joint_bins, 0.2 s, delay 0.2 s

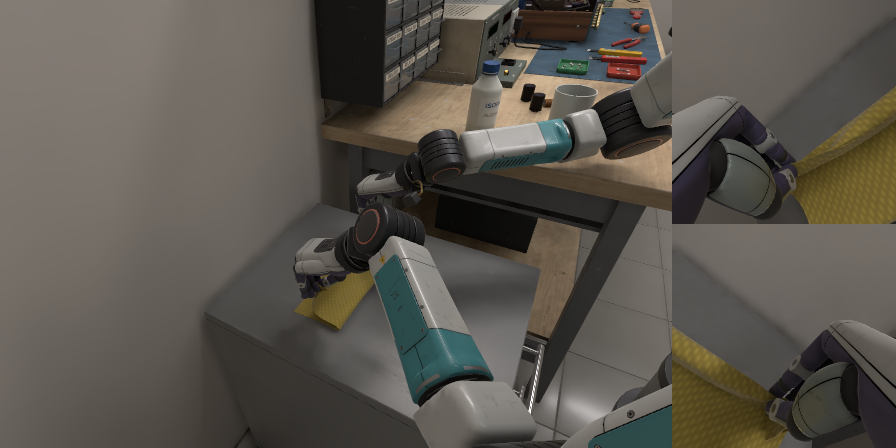R joints 20 36 -40 99 5 -55 50, 534 -188 81, 14 1 -99, 99 -2 14, 0, tips 15 41 123, 20 53 120, 4 48 124, -12 48 120, -28 50 106. L joints 25 15 -50 93 -9 -66 54, 526 12 80, 14 -1 -99, -99 2 -14, 0, tips 17 -49 117, 19 -61 122, 4 -54 121, -13 -53 120, -28 -55 107. Torso joints 369. Camera 245 395 577, 43 -67 -61, -86 -51 -5

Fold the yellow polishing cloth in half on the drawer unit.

133 116 127 103 117 142 129 0 128 128 128 128 128 128 128 128 128 128 128 128 128 128 128 135 122 125 102 123 146 135 0 128 128 128 128 128 128 128 128 128 128 128 128 128 128 128 128
